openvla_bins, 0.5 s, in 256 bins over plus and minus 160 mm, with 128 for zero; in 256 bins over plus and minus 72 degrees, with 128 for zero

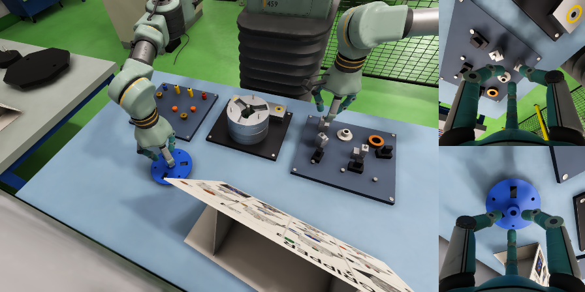R -156 28 664, 10 60 79, 99 -13 -2, 39, tips 0 -28 147, 24 14 147, -24 14 147. L 308 -96 646, 9 60 80, -65 -57 50, 30, tips 0 23 146, 20 -12 146, -20 -11 146. Base. Camera 590, -10 -60 -79

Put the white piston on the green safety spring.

128 128 128 128 128 128 72 128 128 128 128 128 128 128 128 128 164 139 131 127 128 128 54 128 128 128 128 128 128 128 128 128 128 128 128
